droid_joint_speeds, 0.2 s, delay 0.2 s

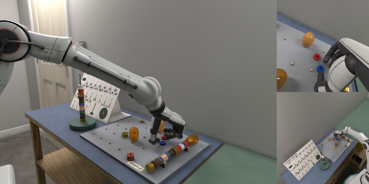R joints 18 26 92 22 37 -48, 733 -122 24, -1 11 -99, 100 1 -1, 23, tips 24 36 155, 24 97 156, 9 62 105, -14 58 93, -31 56 84. Torso joints 328. Base. Camera 220 -689 429, 54 80 -24, 83 -56 0

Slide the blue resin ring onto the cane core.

[-0.01, -0.01, 0.01, 0.00, -0.01, 0.01, 0.84, 0.000, 0.000, 0.000, 0.000, 0.000, 0.000, 0.000, 0.000, 0.000, 0.000, 0.000, 0.000, 0.000, 0.000, 0.000, 0.000, 0.000, 0.000, 0.00]
